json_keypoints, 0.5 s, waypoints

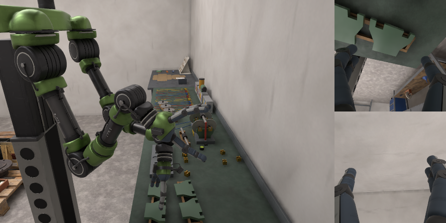R 602 -464 1329, 91 -42 -2, 2 -1 100, 126, tips 0 -75 146, 12 74 147, -12 74 147. L 463 -263 965, -22 -6 -97, 22 -98 2, 118, tips 0 68 146, 12 -67 147, -12 -67 147. Base. Camera 507 -1017 1600, 0 94 -35, 100 -1 -2
{"right": {"points": [493.4, -412.7, 1331.7, 600.7, -463.1, 1256.3, 603.4, -464.0, 1402.4], "thumb": [0.0, -74.9, 145.6], "index": [11.5, 73.7, 146.7], "middle": [-11.5, 73.7, 146.7]}, "left": {"points": [489.2, -255.5, 1081.4, 477.8, -330.7, 965.6, 447.9, -195.7, 963.5], "thumb": [0.0, 68.1, 145.9], "index": [11.5, -67.3, 146.8], "middle": [-11.5, -67.3, 146.7]}, "base": [0.0, 0.0, 0.000]}

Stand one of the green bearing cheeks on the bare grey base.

{"right": {"points": [493.3, -412.0, 1313.5, 600.6, -462.4, 1238.2, 603.3, -463.3, 1384.2], "index": [11.5, 73.6, 146.8], "middle": [-11.5, 73.6, 146.8]}, "left": {"points": [488.4, -255.2, 1063.4, 477.0, -330.5, 947.8, 447.0, -195.5, 945.5], "thumb": [0.0, 68.4, 145.8], "index": [11.5, -67.4, 146.7], "middle": [-11.5, -67.4, 146.7]}, "base": [0.0, 0.1, 0.000]}
